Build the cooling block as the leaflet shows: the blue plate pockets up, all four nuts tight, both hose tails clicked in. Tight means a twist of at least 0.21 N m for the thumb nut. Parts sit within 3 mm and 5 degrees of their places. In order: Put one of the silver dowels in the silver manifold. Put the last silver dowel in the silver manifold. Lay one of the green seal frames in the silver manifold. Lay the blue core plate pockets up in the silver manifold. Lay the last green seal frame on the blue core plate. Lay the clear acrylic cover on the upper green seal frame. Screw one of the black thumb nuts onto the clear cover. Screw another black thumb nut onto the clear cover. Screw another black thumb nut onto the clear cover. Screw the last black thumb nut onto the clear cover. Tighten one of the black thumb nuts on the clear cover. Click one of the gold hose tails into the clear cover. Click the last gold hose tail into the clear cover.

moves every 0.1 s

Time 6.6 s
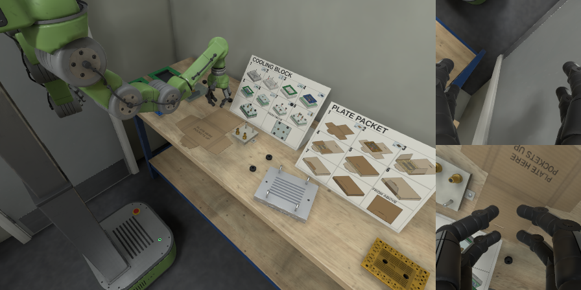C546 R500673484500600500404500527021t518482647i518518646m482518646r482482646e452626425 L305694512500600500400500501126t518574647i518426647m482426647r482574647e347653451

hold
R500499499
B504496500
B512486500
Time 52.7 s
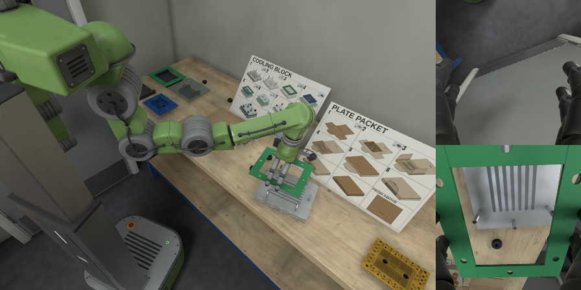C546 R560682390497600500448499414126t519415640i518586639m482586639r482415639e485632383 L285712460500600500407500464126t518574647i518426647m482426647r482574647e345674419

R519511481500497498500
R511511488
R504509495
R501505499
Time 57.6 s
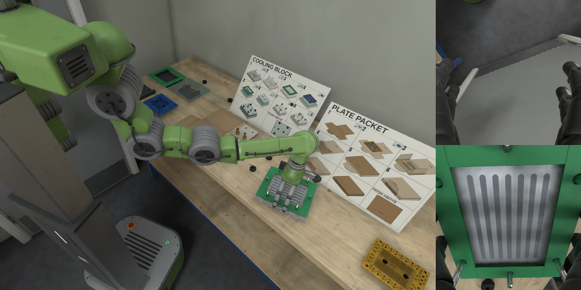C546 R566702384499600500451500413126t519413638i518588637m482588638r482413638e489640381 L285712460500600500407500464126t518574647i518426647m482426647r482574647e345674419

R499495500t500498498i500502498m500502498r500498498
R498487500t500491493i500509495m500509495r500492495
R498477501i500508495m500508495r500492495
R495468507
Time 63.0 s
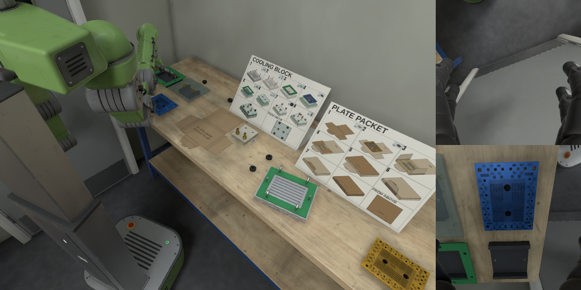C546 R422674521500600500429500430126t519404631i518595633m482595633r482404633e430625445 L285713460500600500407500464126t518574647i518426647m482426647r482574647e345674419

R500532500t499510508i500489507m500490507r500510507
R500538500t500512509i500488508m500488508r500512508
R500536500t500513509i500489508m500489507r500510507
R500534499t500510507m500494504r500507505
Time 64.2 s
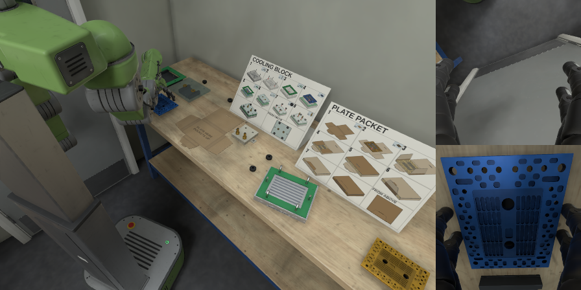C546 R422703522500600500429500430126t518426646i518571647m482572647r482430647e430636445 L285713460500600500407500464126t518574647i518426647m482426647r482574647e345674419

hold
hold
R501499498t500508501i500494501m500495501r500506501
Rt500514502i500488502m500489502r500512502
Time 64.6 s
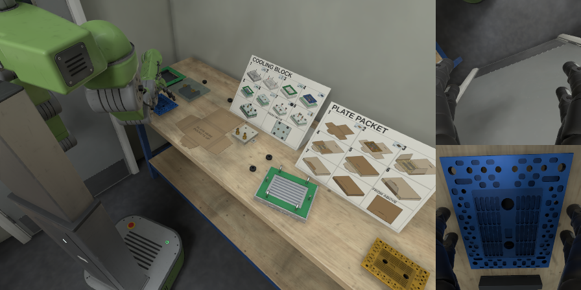C546 R422703521500600500429500430126t518424645i518577645m482576645r482424645e430636445 L285713460500600500407500464126t518574647i518426647m482426647r482574647e345674419

Rt500515501
Rt500511500i500489500m500489500r500511500
Rt500500502i500493502m500494502r500505502
Rt500509504i500478505m500478505r500519504
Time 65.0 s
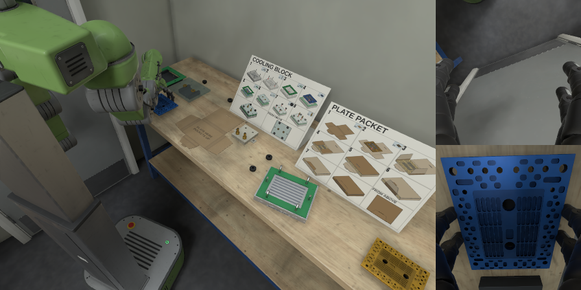C546 R422703521500600500429500430120t518433646i518569645m482569645r482433646e430636444 L285713460500600500407500464126t518574647i518426647m482426647r482574647e345674419

Rt500520505i500463505m500464505r500534504
Rt500526504i500460503m500460503r500541503
Rm500462503
hold
hold
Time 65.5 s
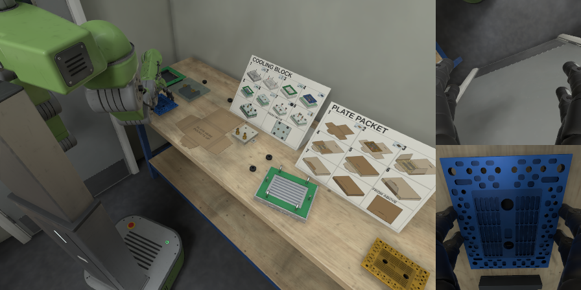C546 R422702521500600500429500430118t518432648i518566647m482566647r482433647e430636444 L285713460500600500407500464126t518574647i518426647m482426647r482574647e345674419

R501495499
R501491499500500500500
R500485499
R500481498
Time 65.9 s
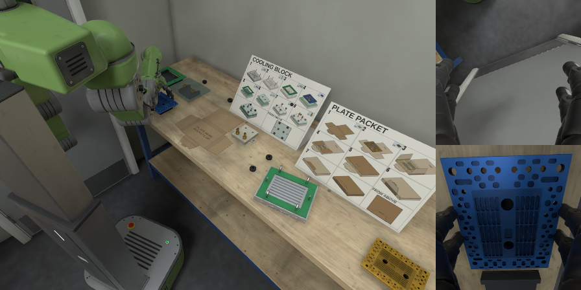C546 R422698521500600500429500430118t518432648i518566647m482566647r482433647e430635444 L285713460500600500407500464126t518574647i518426647m482426647r482574647e345674419

R500476499
R500476499
R500484499
hold
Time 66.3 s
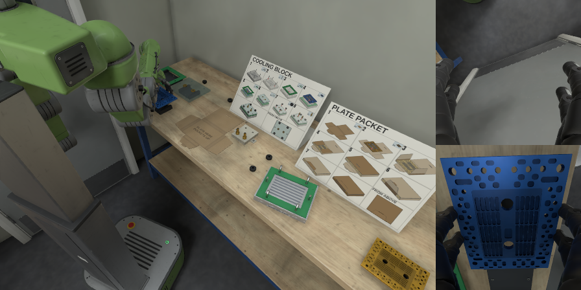C546 R422691521500600500429500430118t518432648i518566647m482566647r482433647e430633444 L285713460500600500407500464126t518574647i518426647m482426647r482574647e345674419

hold
hold
R513493492500499500500
R527488485
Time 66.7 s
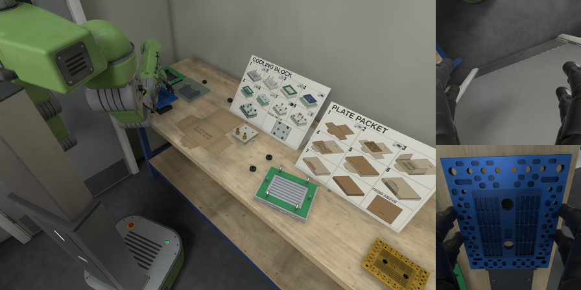C546 R426690520500600500429500429118t518432648i518566647m482566647r482433647e431633443 L284713460500600500407500464126t518574647i518426647m482426647r482574647e345674419

R537486480500499500500
R543484477500498500500
R545483476500498500500e519498482 Le499501500
R545483475499498500500e518496483
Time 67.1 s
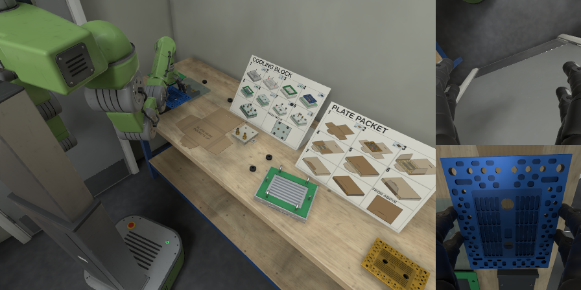C546 R444683510500600501431500427118t518432648i518566647m482566647r482433647e439635435 L285713460500600500407500464126t518574647i518426647m482426647r482574647e345674419

R545484474499498499500e518495483
R545484474499498499500e517493483 Le500498500
R545485473499498500500e517493484 Le500501500
R544486472499498500500e516494484
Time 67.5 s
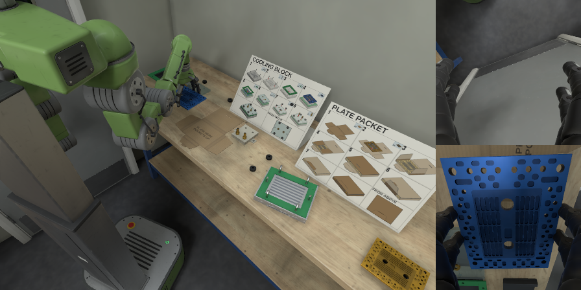C546 R463677500500600500433500425118t518432648i518566647m482566647r482433647e446633427 L285713460500600500407500464126t518574647i518426647m482426647r482574647e345674419

R544486470499498499500e515492483 Le500500500
R543486469499498499500r500542502e514491483
R542488468499498500500e514491483 Le500500500
R542489468499498500500e513492483
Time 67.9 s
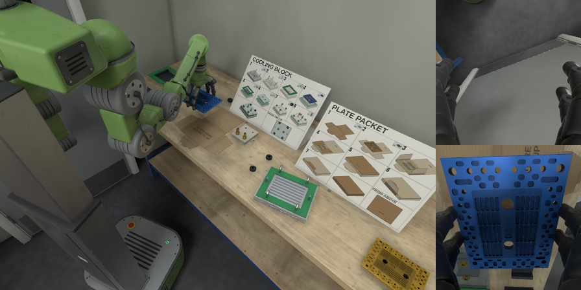C546 R482672487500600500436500423118t518432648i518566647m482566647r482433647e452630419 L285713460500600500407500464126t518574647i518426647m482426647r482574647e345673419

R541490466499498500500e512492484 Le500501500
R541490465499498499500e511492484
R540492464499498499500e511496484
R539493464500498500500e511498486
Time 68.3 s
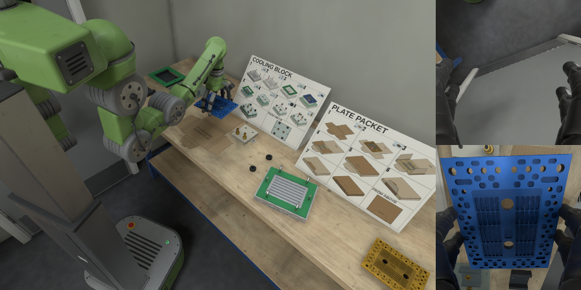C546 R500668472500600500438500421118t518432648i518566647m482566647r482433647e457628411 L285712460500600500407500464126t518574647i518426647m482426647r482574647e345673419

R538494462500498500500e512500486
R537495462499498500500e512500487
R536497461499498500500e511499487
R536498461499498499500e512500487
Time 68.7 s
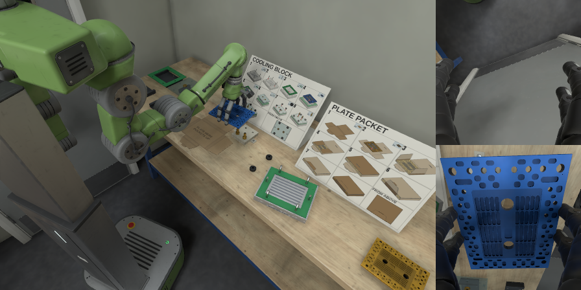C546 R516667455500600500441500419118t518432648i518566647m482566647r482433647e463628405 L285712460500600500407500464126t518574647i518426647m482426647r482574647e345673419

R535499460499498499500
R534500459500498499500
R532502459500498500500
R531504458499498500500
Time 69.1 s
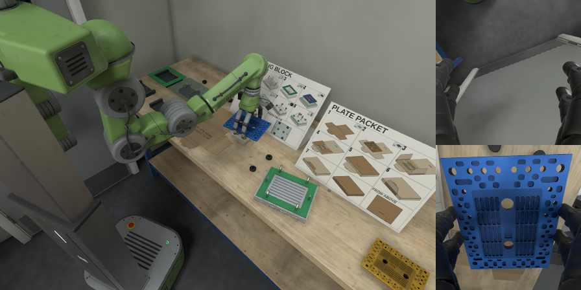C546 R531668438499600500444500417118t518432648i518566647m482566647r482433647e468628399 L285712460500600500407500464126t518574647i518426647m482426647r482574647e345673419

R531504458
R530505457500498499500
R529507457500498499500
R528508457499498499500
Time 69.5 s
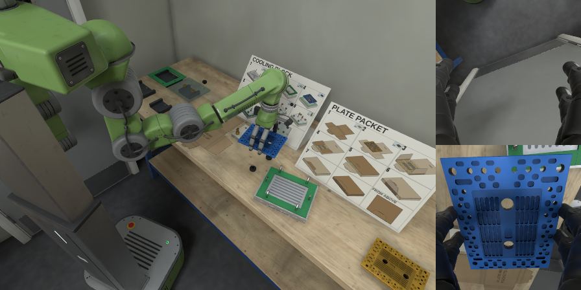C546 R545672419500600500446500416118t518432648i518566647m482566647r482433647e474628394 L285712460500600500407500464126t518574647i518426647m482426647r482574647e345673419

R526509456
R525510456500498499500
R525510456500498499500
R524511457500498499500
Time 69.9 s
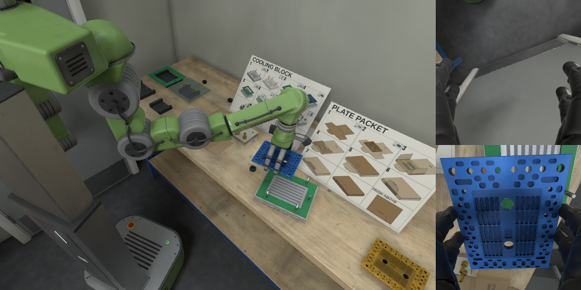C546 R557677400500600500449500414118t518432648i518566647m482566647r482433647e482629388 L285712460500600500407500464126t518574647i518426647m482426647r482574647e345673419

R521512460
R519512464500499499500
R515510472
R510510480499499499500
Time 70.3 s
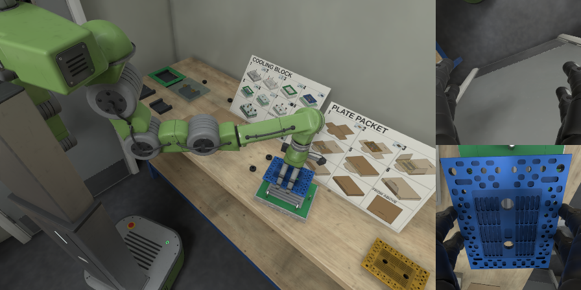C546 R565683386499600500450500413118t518432648i518566647m482566647r482433647e488629382 L285712460500600500407500464126t518574647i518426647m482426647r482574647e345673419

R505509488
R502506495
R500502498500500499500
hold
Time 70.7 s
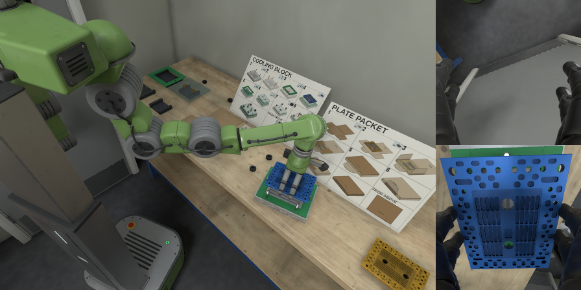C546 R567686383500600500451500413118t518432648i518566647m482566647r482433647e490630381 L285712460500600500407500464126t518574647i518426647m482426647r482574647e345673419

hold
hold
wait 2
R497497501
Rt500524503r500543502
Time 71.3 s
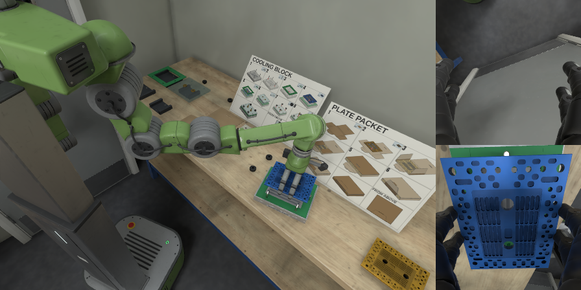C546 R566686384500600499451500413118t518432648i518566647m482566647r482433647e489631381 L285712460500600500407500464126t518574647i518426647m482426647r482574647e345673419

hold
R498498500
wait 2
R499499499
R499501499
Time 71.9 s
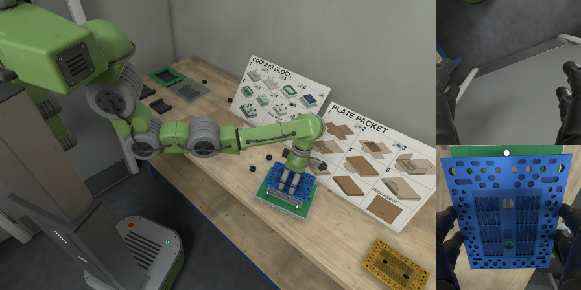C546 R566686384500600499451500413118t518433648i518566647m482566647r482433647e489631381 L285712460500600500407500464126t518574647i518426647m482426647r482574647e345673419

R498502499
R498502499
R499503499
R499503500
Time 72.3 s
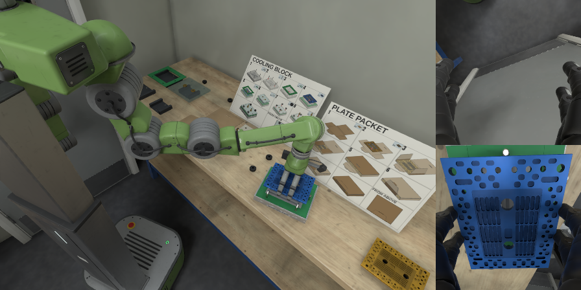C546 R566688383500600499451499413118t518433648i518566647m482566647r482433647e489632381 L285712460500600500407500464126t518574647i518426647m482426647r482574647e345673419

R499503500
R499503500
R499503499
R498502499
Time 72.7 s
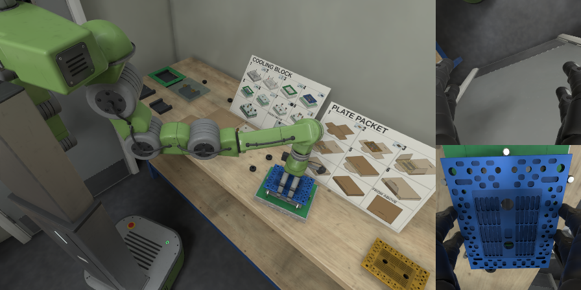C546 R566691383500600499451499413118t518433648i518566647m482566647r482433647e489633381 L285712460500600500407500464126t518574647i518426647m482426647r482574647e345673419

R498502500
R499503500
R499504499
R499503499
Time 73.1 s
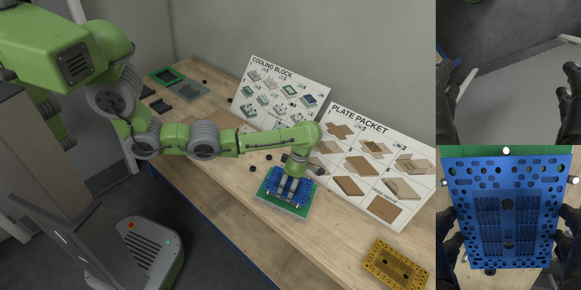C546 R566693383500600499451500413118t518433648i518566647m482566647r482433647e489634381 L285712460500600500407500464126t518574647i518426647m482426647r482574647e345673419

R498503500
R498503500501500499500
R499503500
R499503499500500500500
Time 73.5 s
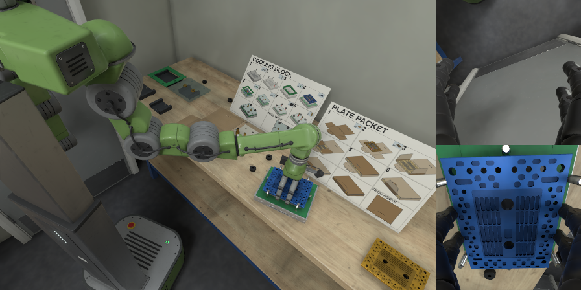C546 R566695384501600500451501413118t518433648i518566647m482566647r482433647e488635381 L285712460500600500407500464126t518574647i518426647m482426647r482574647e345673419

R499503499
R498503500
R499503500
R499503499
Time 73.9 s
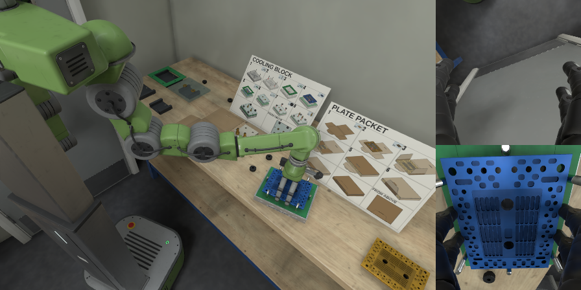C546 R566697384500600500451500413118t518433648i518566647m482566647r482433647e488636381 L285712460500600500407500464126t518574647i518426647m482426647r482574647e345673419

R499502499
R499503500
hold
R498500500
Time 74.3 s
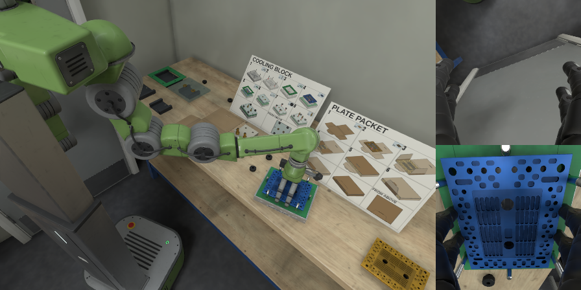C546 R566699384500600500451500413118t518433648i518566647m482567647r482433647e489637381 L285712460500600500407500464126t518574647i518426647m482426647r482574647e345673419

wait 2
Rt500515503i500474504m500475504r500529504
Rt500503501i500494502m500494502r500507502
R499499499t500499500i500501500m500501500r500499500
Rt500498500i500501500m500501500r500498500
R499498499t500498500i500501500m500502500r500498500
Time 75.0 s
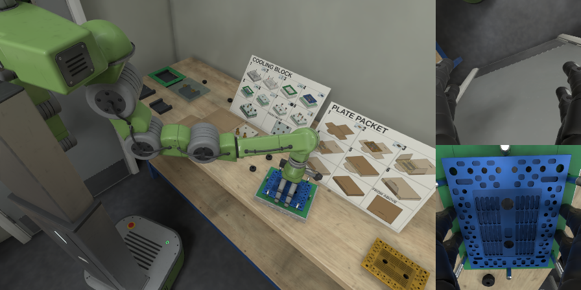C546 R566699383500600500451500413123t518430647i518569647m482569647r482430647e488637381 L285712460500600500407500464126t518574647i518426647m482426647r482574647e345673419

R499496500t500498500i500502500m500502500r500498500
R499488500t500494498i500507499m500506499r500494499
R499478501t500489495i500512496m500511496r500489496
R497467506t500485492i500516492m500516492r500485492
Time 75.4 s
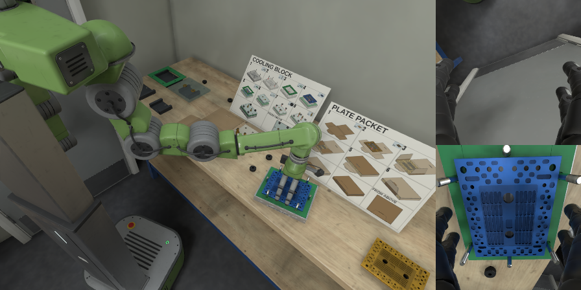C546 R566692384501600500451500413126t518422644i518577645m482577645r482423645e488635381 L285712460500600500407500464126t518574647i518426647m482426647r482574647e345673419

R494462514t500482489i500518489m500519489r500482489
R491465527500503500500t500482487i500518488m500518488r500482488
R488470539500505501500m500513491
R485477546500506501500t500495495
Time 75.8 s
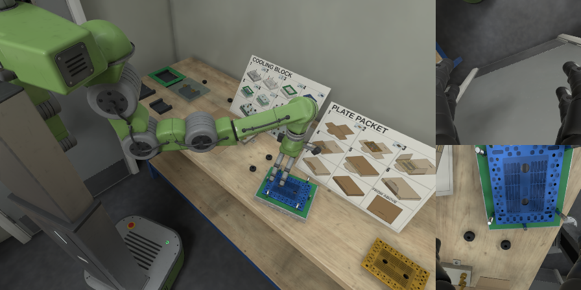C546 R561678397501600500447500415126t518402631i518596633m482596633r482404633e486630385 L285712460500600500407500464126t518574647i518426647m482426647r482574647e345673419

R483482549500507501500
R482485549500507501500
R482486549501507500500
R481487548501507500500
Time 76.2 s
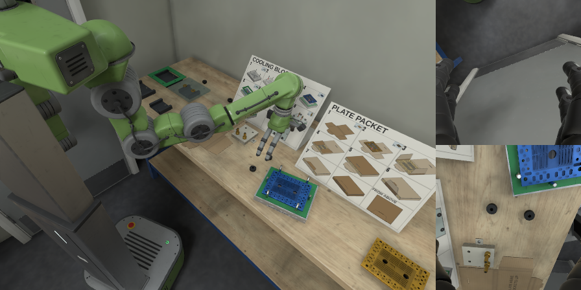C546 R554672419501600500438501422126t518403630i518597632m482597632r482403632e483628394 L285712460500600500407500464126t518574647i518426647m482426647r482574647e345673419

R480488548501507501500
R479490548501507501500
R478491547500506500500
R476492547500506500500
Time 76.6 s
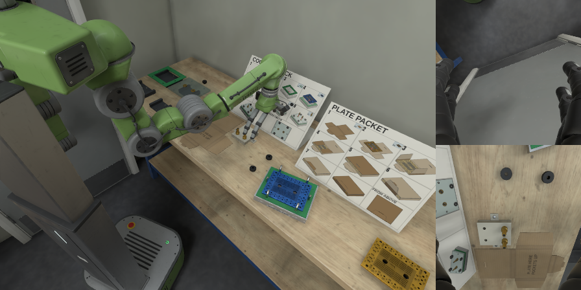C546 R544667441501600499430500429126t518403631i518597632m482597632r482403632e480626403 L285712460500600500407500464126t518574647i518426647m482426647r482574647e345673419

R476492547501507500500
R475494546501507500500e494495521
R473495546501506501500e493493521
R472496545501506501500e493496522
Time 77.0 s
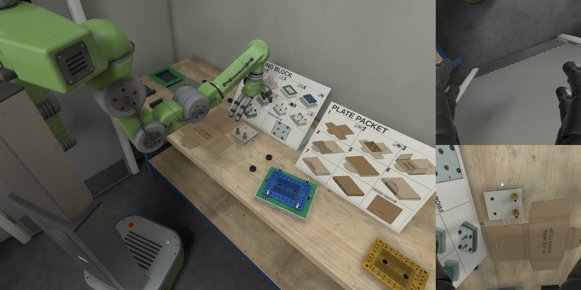C546 R533665462500600500423500436126t518403631i518597632m482597632r482403632e477624412 L285712460500600500407500464126t518574647i518426647m482426647r482574647e345673419

R472497544501507500500e493500523
R470498544501507500500e492501523
R469499543501507500500e491500524
R468501542501507500500
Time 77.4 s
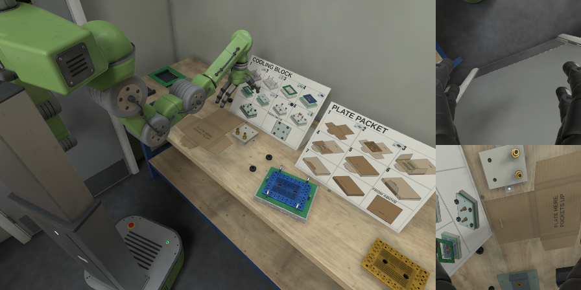C546 R520665482500600500416500446126t518403631i518597632m482597632r482403632e474624423 L285712460500600500407500464126t518574647i518426647m482426647r482574647e345674419

R468501541501506500500
R466502541501506500500
R465503540501507500500
R465504538501507500500
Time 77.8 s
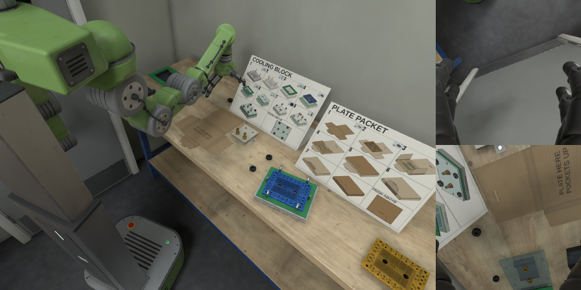C546 R504666500500600499411500455126t518403631i518597632m482597632r482403632e469624434 L285712460500600500407500464126t518574647i518426647m482426647r482574647e345674419

R467504536501506500500
R471504531501505500500
R476504525501504500500
R482502518501503500500
